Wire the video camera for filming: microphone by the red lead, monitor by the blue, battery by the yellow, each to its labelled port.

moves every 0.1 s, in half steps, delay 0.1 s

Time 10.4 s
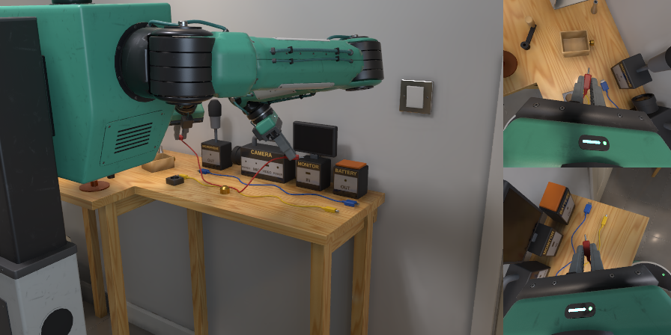C517 R523602595559581496494500400013e552534530 L441601652479581555593500536013e364538645

R440498521500462500500 L494498482500536500500
R440500521500462500500 L494498482500536500500
R438500521501462502500 L496500482500538500500
R440502524501462502500 L498504484500538500500
R444508529501462502500 L501510489498536501500
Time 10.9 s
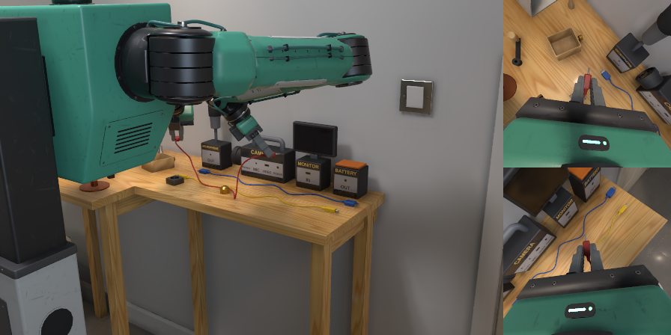C517 R507602601556581516527500404013e547533536 L440602649498581559600500503013e354536644

R449516535500462500500e477498526 L503518495497536500500e471494495
R452522540500462500500 L508522501499536498500
R456528545500462500500 L512528506502538499500
R459534548501464502500 L515534509500538500500
R464540554501464502500 L518540514500536500500
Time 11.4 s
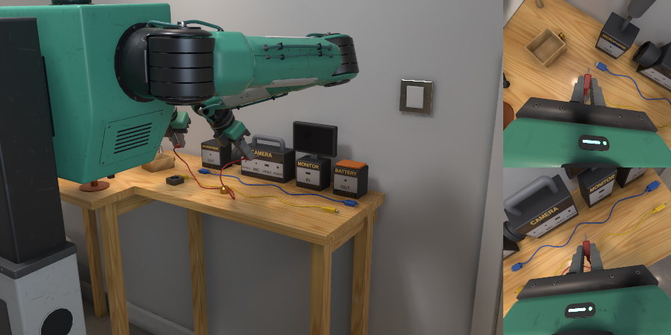C517 R494608612548581533558499418013e541533543 L442608649517581556596500470013e346536643

R466544557501462502500 L521542517500536500500
R472544558503464500500e478518517 L523542520500532500500
R479540554503470500500e478516517 L523538520500528500500e496516498
R494532551501478502500e483514514 L525530526502520499500e507516499
R509522541 L525520531502512499500
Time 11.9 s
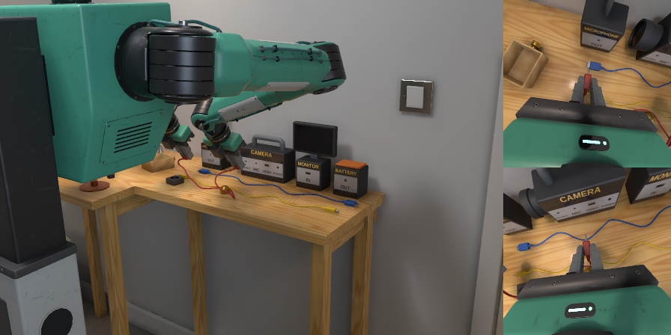C517 R486619627536581546579499439013e535538548 L447619655532581548583500445013e343539642

R519512531501496502500 L524512527
R516508520 L516508518
R510502510 L509502508
hold
hold
